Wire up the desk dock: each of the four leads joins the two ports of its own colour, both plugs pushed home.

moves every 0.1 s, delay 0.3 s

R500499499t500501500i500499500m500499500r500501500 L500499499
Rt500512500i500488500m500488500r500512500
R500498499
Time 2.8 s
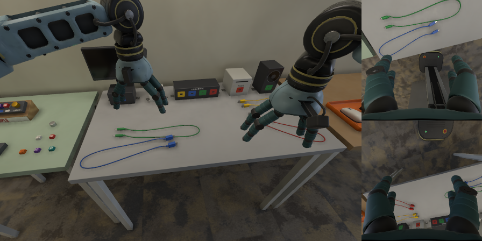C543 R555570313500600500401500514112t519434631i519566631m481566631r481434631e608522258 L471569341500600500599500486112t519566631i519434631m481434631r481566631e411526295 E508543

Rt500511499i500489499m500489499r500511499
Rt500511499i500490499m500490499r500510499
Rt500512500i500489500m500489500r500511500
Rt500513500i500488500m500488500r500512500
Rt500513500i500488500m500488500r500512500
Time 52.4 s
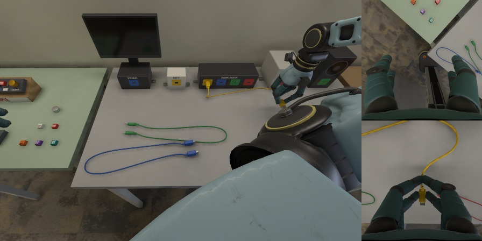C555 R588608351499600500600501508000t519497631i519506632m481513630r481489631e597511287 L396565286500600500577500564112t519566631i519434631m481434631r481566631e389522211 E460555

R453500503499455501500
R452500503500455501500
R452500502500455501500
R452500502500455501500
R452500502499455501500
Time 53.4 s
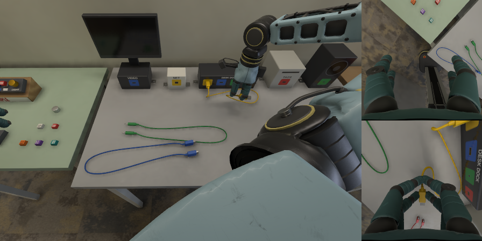C555 R548608354501600496516504599000t518498630i519506632m481513630r481489631e596526306 L396565286500600500577500564112t519566631i519434631m481434631r481566631e390521211 E460555

R452502504500455500500
R452505506500455500500
R452508508500455500500
R452511510500455500500
R452513510500455500500
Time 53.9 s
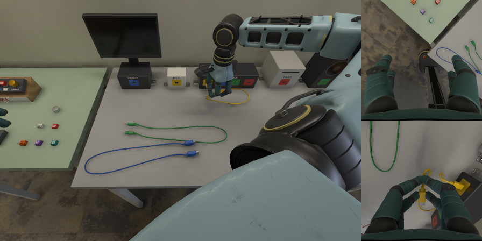C555 R529609356504600497454505589000t519498630i519506632m481513630r481489631e591546319 L396565286500600500577500564112t519566631i519434631m481434631r481566631e390521211 E460555

R451514511500455499500
R451514511501455499500
R454514510501457499500
R458512509501461500500
R469509507501471500500
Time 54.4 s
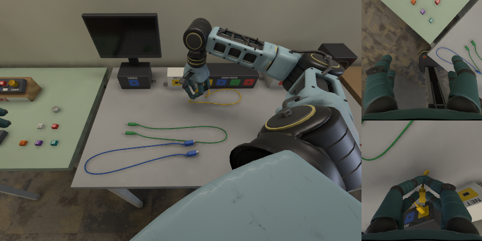C555 R512613360505600498414505551000t519498630i519506632m481513630r481489631e577567327 L396565286500600500577500564112t519566631i519434631m481434631r481566631e390521210 E460555

R479506504501480500500
R489503502
hold
hold
hold
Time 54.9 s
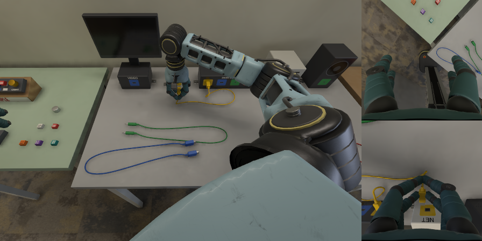C555 R496618364506600501400506503000t519498630i519506632m481513630r481489631e561575332 L396565286500600500577500564112t519566631i519434631m481434631r481566631e390521210 E460555

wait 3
R501500499
hold
hold
R501499499
hold
hold
R501500505500499501500
R501500511499499501500
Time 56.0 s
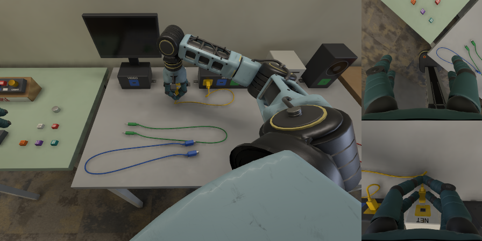C555 R496618365506600502400506501000t519498630i519506632m481513630r481489631e561575332 L396565286500600500577500564112t519566631i519434631m481434631r481566631e390521210 E460555

R501500513
R500500511
R500499509
R500499506
R500499505
R500499505
